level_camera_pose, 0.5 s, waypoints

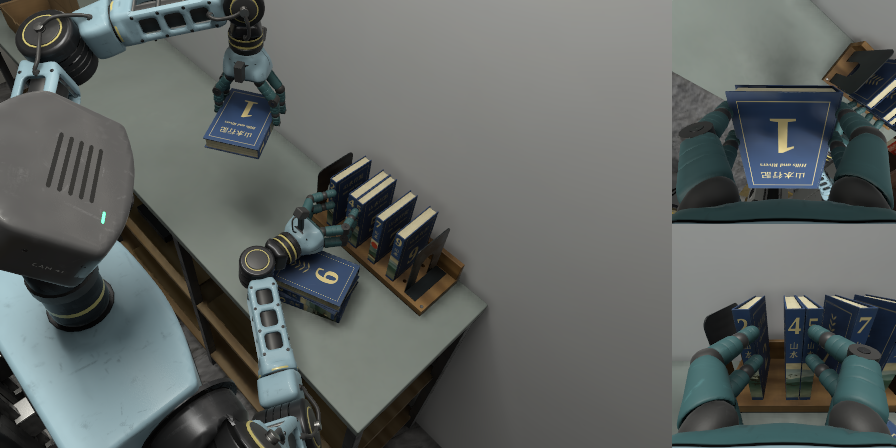R 67 819 689, 72 0 69, 69 0 -72, 50, tips 18 -33 131, 19 33 131, -19 33 131, -19 -33 131. L -121 657 803, -1 100 1, 97 1 -23, 99, tips 19 58 132, 19 -58 132, -19 -58 133, -19 58 132. Base. Camera 1748, 5 78 62, 100 -7 0
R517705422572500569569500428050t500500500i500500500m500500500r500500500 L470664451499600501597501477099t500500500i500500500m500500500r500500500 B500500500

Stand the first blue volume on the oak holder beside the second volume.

R506704416567495574568463437051r500499500 L509663426500600500535500406085t500466502i500555496m500554496r500445495
